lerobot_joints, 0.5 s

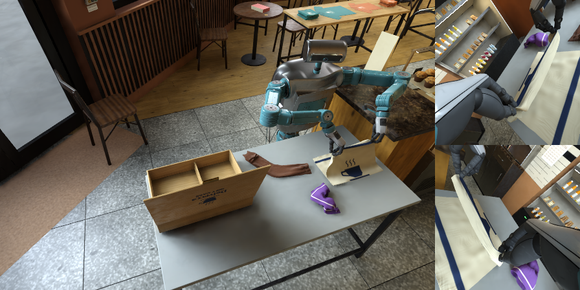R joints 114 40 -98 121 63 -66 64, 513 -87 142, 1 0 -100, 91 42 1, 0, tips 13 37 125, 23 49 125, 5 53 126. L joints 109 57 -92 124 67 -64 48, 513 176 143, 0 0 -100, -91 42 0, 0, tips 14 -39 125, 24 -48 125, 5 -50 126. Torso joints 197. Base. Camera 1227 -977 1162, -67 22 -70, 33 95 -2
{"right_j1.pos": 113.9, "right_j2.pos": 40.3, "right_j3.pos": -97.5, "right_j4.pos": 121.1, "right_j5.pos": 63.5, "right_j6.pos": -65.7, "right_j7.pos": 63.8, "right_grip.pos": 0, "right_thumb_x.pos": 13.1, "right_thumb_y.pos": 36.8, "right_thumb_z.pos": 125.4, "right_index_x.pos": 23.3, "right_index_y.pos": 49.1, "right_index_z.pos": 125.3, "right_middle_x.pos": 5.2, "right_middle_y.pos": 53.4, "right_middle_z.pos": 126.2, "left_j1.pos": 108.9, "left_j2.pos": 57.2, "left_j3.pos": -91.6, "left_j4.pos": 124.2, "left_j5.pos": 67.5, "left_j6.pos": -64.1, "left_j7.pos": 48.0, "left_grip.pos": 0, "left_thumb_x.pos": 14.3, "left_thumb_y.pos": -38.6, "left_thumb_z.pos": 125.1, "left_index_x.pos": 23.5, "left_index_y.pos": -48.2, "left_index_z.pos": 125.0, "left_middle_x.pos": 4.7, "left_middle_y.pos": -49.7, "left_middle_z.pos": 125.6, "t1.pos": 197.1, "forward.pos": 0.0, "left.pos": 0.0, "turn_left.pos": 0.0}

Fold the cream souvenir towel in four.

{"right_j1.pos": 111.7, "right_j2.pos": 41.5, "right_j3.pos": -100.7, "right_j4.pos": 128.1, "right_j5.pos": 56.5, "right_j6.pos": -66.4, "right_j7.pos": 71.0, "right_grip.pos": 0, "right_thumb_x.pos": 17.0, "right_thumb_y.pos": 62.5, "right_thumb_z.pos": 115.5, "right_index_x.pos": 19.7, "right_index_y.pos": 36.4, "right_index_z.pos": 119.5, "right_middle_x.pos": 4.7, "right_middle_y.pos": 44.1, "right_middle_z.pos": 122.0, "left_j1.pos": 105.0, "left_j2.pos": 60.1, "left_j3.pos": -93.2, "left_j4.pos": 131.1, "left_j5.pos": 60.4, "left_j6.pos": -63.7, "left_j7.pos": 53.5, "left_grip.pos": 1, "left_thumb_x.pos": 17.3, "left_thumb_y.pos": -61.1, "left_thumb_z.pos": 116.5, "left_index_x.pos": 19.1, "left_index_y.pos": -34.3, "left_index_z.pos": 119.0, "left_middle_x.pos": 5.0, "left_middle_y.pos": -42.8, "left_middle_z.pos": 122.0, "t1.pos": 196.1, "forward.pos": 0.0, "left.pos": -0.1, "turn_left.pos": 0.0}
